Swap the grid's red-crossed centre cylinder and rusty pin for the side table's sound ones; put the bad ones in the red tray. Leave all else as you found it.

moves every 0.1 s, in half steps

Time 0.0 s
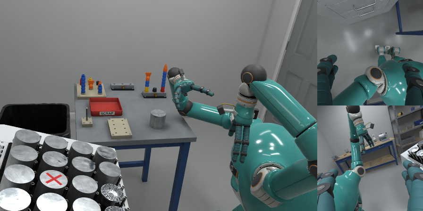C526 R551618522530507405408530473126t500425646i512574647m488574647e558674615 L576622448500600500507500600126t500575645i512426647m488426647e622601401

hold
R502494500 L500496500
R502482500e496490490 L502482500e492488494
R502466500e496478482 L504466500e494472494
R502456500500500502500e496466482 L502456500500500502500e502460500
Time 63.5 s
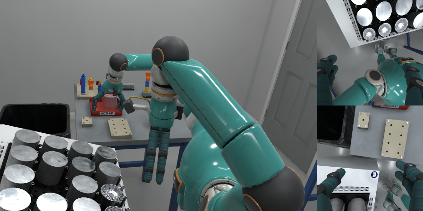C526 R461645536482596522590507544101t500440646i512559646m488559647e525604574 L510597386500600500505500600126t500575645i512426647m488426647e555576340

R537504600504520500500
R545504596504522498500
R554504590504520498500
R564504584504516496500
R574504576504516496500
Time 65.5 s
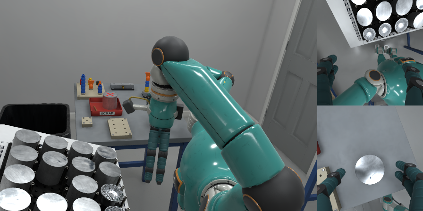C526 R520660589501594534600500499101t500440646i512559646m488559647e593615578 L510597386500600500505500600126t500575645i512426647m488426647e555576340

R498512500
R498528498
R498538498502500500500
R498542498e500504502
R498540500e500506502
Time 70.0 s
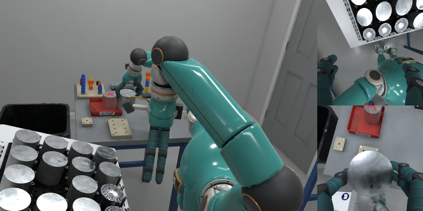C526 R477641562481591536585497552073t500454645i512544647m488545647e544613584 L510597386500600499505501600126t500575645i512426647m488426647e555576340

R438482418504464502500
R446480412504464502500
R458484412504464502500e432498472
R468484416504464504500e452484472
R478484412504462504500e460478472
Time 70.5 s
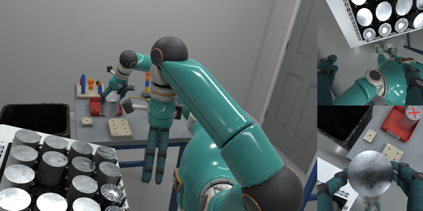C526 R462638539468590531562495578073t500454645i512544647m488545647e524612576 L509597386500600499505501600126t500575645i512426647m488426647e555576340

R483484406504462504500e458478468
R489484400504464504500e456478464
R493484396504464502500e458470458
R497482392504464502500e458468454
R499482394504464504500e456476452
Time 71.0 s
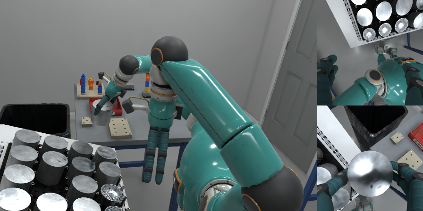C526 R459635511457588521532493595073t500454645i512544647m488545647e512605565 L509597386500600499505501600126t500575645i512426647m488426647e555576340

R499484394502464504500e452486448
R497482396502462502500e454486444
R497482400504462502500e460486446
R497484404504464504500e464488446
R497484408502464504500e468492448
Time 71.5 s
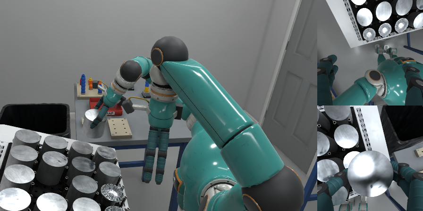C526 R458632485450586509500490599073t500454645i512544647m488545647e499601550 L509597386500600499505501600126t500575645i512426647m488426647e555576340

R494482412502464504500e472492448
R491484408502462504500e474492446
R491482402502462504500e472496440
R489480404502464506500e476496440
R488482410500464506500e482496448
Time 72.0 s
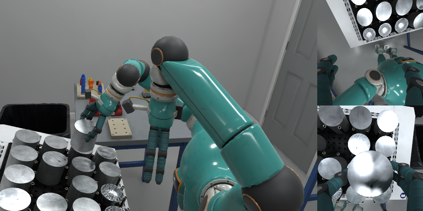C526 R455628456447584491463486592073t500454645i512544647m488545647e491600533 L509597386500600499505501600126t500575645i512426647m488426647e555576340

R486484418500462506500e484500452
R486482424502462506500e486502456
R486484428502464504500e488504458
R486484430500464504500e490504460
R486486438500462506500e490510468
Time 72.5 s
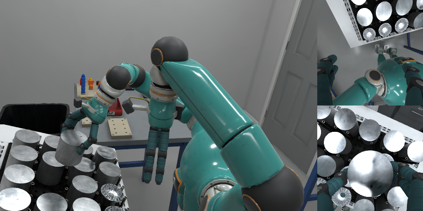C526 R451626436450583476436483575073t500454645i512544647m488545647e487601520 L509597386500600499505501600126t500575645i512426647m488426647e555576340

R488488448500464506500e492510474
R486498452500476504500e492512472
R486506456500486504500e494508470
R490516472e494512482
R492520490e496510496
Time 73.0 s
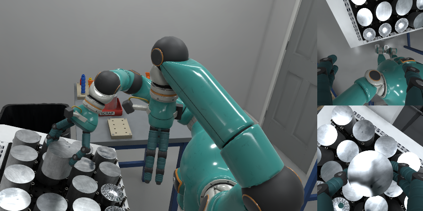C526 R447627422454582465421480557073t500454645i512544647m488545647e485605512 L510597386500600500505500600126t500575645i512426647m488426647e555576340

R496512500
hold
hold
hold
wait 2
R504492502
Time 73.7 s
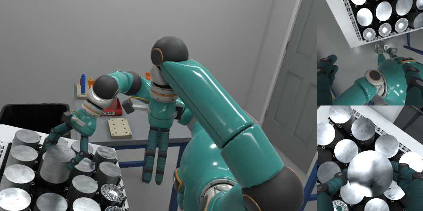C526 R445630421454581465421480558073t500454645i512544647m488545647e485606512 L509597386500600500505500600126t500575645i512426647m488426647e555576340

hold
hold
hold
R498508500498500500500
R492524498
R488538498
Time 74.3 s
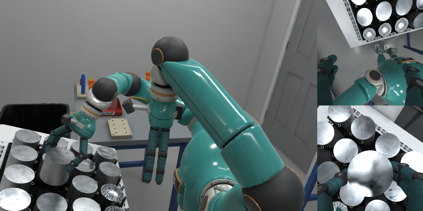C526 R445632421454581464421481558073t500454645i512544647m488545647e484608513 L510597386500600500505500600126t500575645i512426647m488426647e555576340

R486544496
R486550496
R486550496
R490542498
R496528498
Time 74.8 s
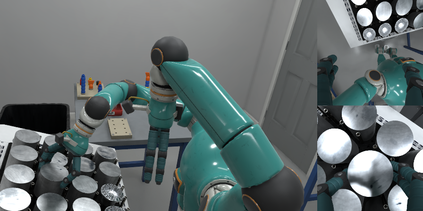C526 R440647420454581464421481558073t500454645i512544647m488545647e481616513 L509597386500600500505500600126t500575645i512426647m488426647e555576340

R502518500
R506518502
R504514502
R502510500
R504504498
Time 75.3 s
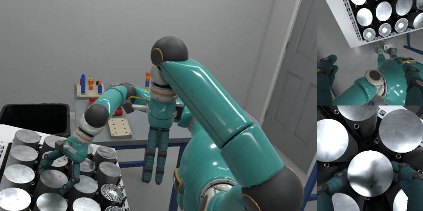C526 R440653420454581464421480558073t500454645i512544647m488545647e481619513 L509597386500600500505500600126t500575645i512426647m488426647e555576340

hold
hold
R504504500t500530495i500476497m500476497
Rt500510500i500492500m500492500
Rt500499500i500501500m500501500
Rt500498500i500502500m500502500
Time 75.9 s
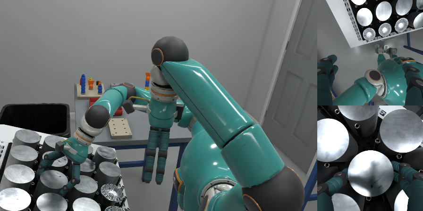C526 R440653420453581464421480558077t500453646i512547647m488548647e481619513 L510597386500600500505500600126t500575645i512426647m488426647e555576340

R502504500t500497500i500502500m500502500
Rt500496500i500503500m500503500
Rt500494500i500505500m500505500
Rm500505500
Rt500498500i500502500m500504500
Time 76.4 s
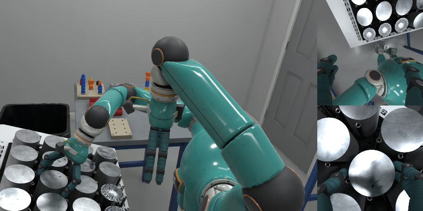C526 R440654420454581464421481558089t500447646i512552647m488553647e481619513 L510597386500600500505500600126t500575645i512426647m488426647e555576340

Rm500503500
R500498502
R504484502
R510466504
R518448506m500499500
R524436512m500498500
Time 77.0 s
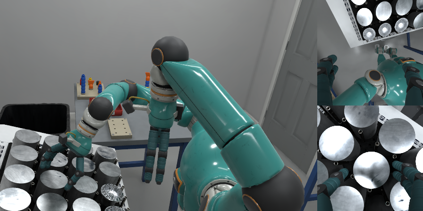C526 R443645421454581464421481558089t500447646i512552647m488554647e482615514 L510597386500600500505500600126t500575645i512426647m488426647e555576340

R536434528
R548438546
R554446558m500499500
R554454562
R548462554
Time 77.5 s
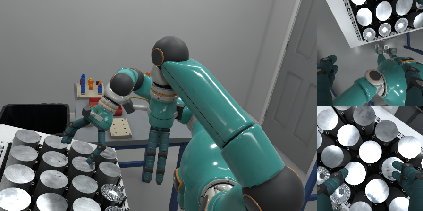C526 R455631433453581464421480558088t500447646i512552647m488553647e486607526 L510597386500600500505500600126t500575645i512426647m488426647e555576340

R540470544
R528478532
R518486522
R508492510
R502498504
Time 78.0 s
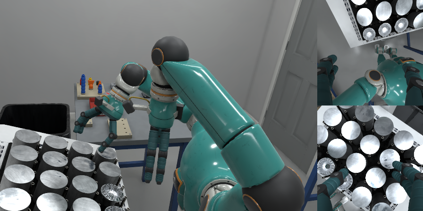C526 R462626441454581464421481558088t500447646i512552647m488553647e489604533 L510597386500600500505500600126t500575645i512426647m488426647e555576340

hold
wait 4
R500502498
hold
hold
hold
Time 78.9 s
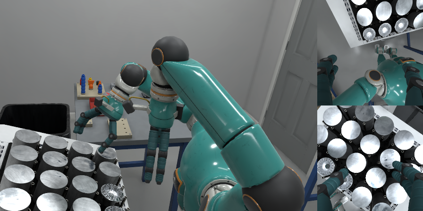C526 R462626441454581464421481558088t500447646i512552647m488553647e489604533 L510597386500600500505500600126t500575645i512426647m488426647e555576340

hold
hold
hold
hold
hold
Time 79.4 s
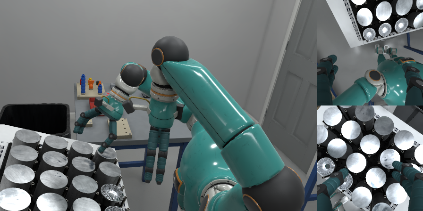C526 R462626441454581464421481558088t500447646i512552647m488553647e489604533 L510597386500600500505500600126t500575645i512426647m488426647e555576340

done
